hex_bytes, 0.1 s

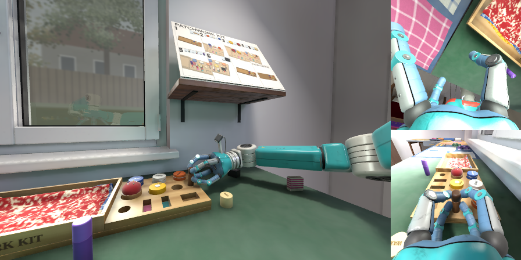R -7 145 392, -92 18 -36, -15 68 72, 21, tips 0 -16 122, 18 0 122, 0 18 123, -17 0 123. L -415 17 55, -1 100 0, -14 0 99, 67, tips 0 40 124, 96 0 109, 0 -40 123, -96 0 109. Base. Head -36 2. Camera 985, 0 4 100, 100 0 0

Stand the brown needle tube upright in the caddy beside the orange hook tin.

800800800800800800F2B8008008007FF80080C8007F37EF800800800800800800800800800798800800800800800800800800800800800800800800800800800
